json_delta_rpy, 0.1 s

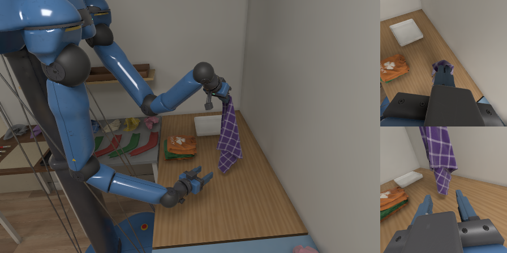R 463 -119 198, 74 65 -18, 66 -75 0, 54. L 583 6 488, 52 47 -71, 69 -72 2, 2. Camera 319 -837 895, 10 84 -53, 99 -15 -5

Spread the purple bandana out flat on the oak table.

{"right": {"position": {"x": -0.1, "y": -0.7, "z": 1.6}, "grip": 0.58}, "left": {"position": {"x": 0.3, "y": -3.7, "z": 0.4}, "rotation": {"roll": -1.0, "pitch": -1.0, "yaw": 0.9}, "grip": 0.00}}
